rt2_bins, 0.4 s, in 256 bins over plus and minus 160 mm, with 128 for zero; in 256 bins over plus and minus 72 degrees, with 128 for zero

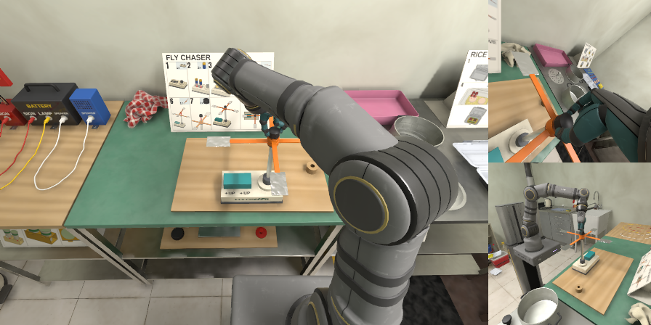R 464 88 282, 0 0 -100, 35 -94 0, 14, tips 13 21 104, 13 56 105, 6 37 53. Base. Head 1 50. Camera 17 160 698, 64 1 -77, 1 -100 0

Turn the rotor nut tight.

0 128 128 130 129 128 171 203 129 118 130 127 139 130 128 128 128 128 128 128 128 128
